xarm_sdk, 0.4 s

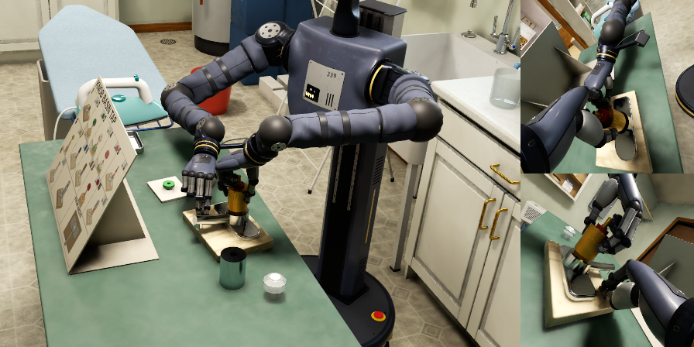R 604 49 35, 42 32 -85, 67 53 52, 0, tips 16 48 121, 24 52 126, 6 51 125, -10 41 63, -21 40 57. L 573 130 106, -1 1 -100, -6 100 1, 37, tips 14 -21 124, 23 -74 125, 5 -74 125, -9 -40 61, -21 -40 55. Camera 1540 1027 919, -66 -57 -50, -68 73 6
right.set_servo_cartesian([604.5, 48.7, 35.0, 148.3, 0.5, 127.9])
right.set_gripper_position(0)
right.move_thumb(15.6, 48.0, 121.3)
right.move_index(24.2, 51.6, 125.9)
right.move_middle(6.4, 50.6, 124.7)
right.move_ring(-9.6, 40.9, 62.8)
right.move_little(-21.0, 39.8, 57.1)
left.set_servo_cartesian([573.3, 130.4, 105.5, 179.5, -0.3, -176.5])
left.set_gripper_position(331)
left.move_thumb(14.1, -21.3, 124.0)
left.move_index(23.3, -73.8, 125.1)
left.move_middle(5.5, -73.5, 125.1)
left.move_ring(-9.5, -40.1, 61.1)
left.move_little(-20.8, -39.8, 55.1)

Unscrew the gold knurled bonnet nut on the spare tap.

right.set_servo_cartesian([606.2, 48.1, 17.6, 149.9, 0.1, 127.7])
right.move_thumb(16.1, 47.5, 121.7)
right.move_index(22.3, 45.8, 123.7)
right.move_middle(5.8, 44.1, 122.9)
right.move_ring(-9.7, 41.1, 61.9)
right.move_little(-20.6, 39.8, 57.2)
left.set_servo_cartesian([576.7, 130.2, 104.7, 179.8, 0.1, -136.9])
left.set_gripper_position(215)
left.move_thumb(16.0, -27.8, 123.1)
left.move_index(23.2, -69.5, 125.1)
left.move_middle(5.8, -69.1, 124.1)
left.move_ring(-9.5, -40.6, 57.9)
left.move_little(-21.1, -40.6, 52.0)
